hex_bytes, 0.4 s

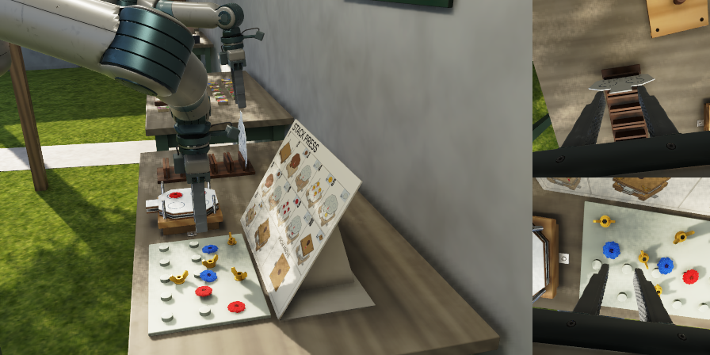R -157 500 992, 0 100 1, 21 0 -98, 40. L -90 368 1557, 8 100 2, 21 0 -98, 52. Base. Camera 596, -1 37 93, 100 2 0

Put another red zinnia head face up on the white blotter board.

8DEC2B8BE800800800B0F8008047FE800800800980800800800
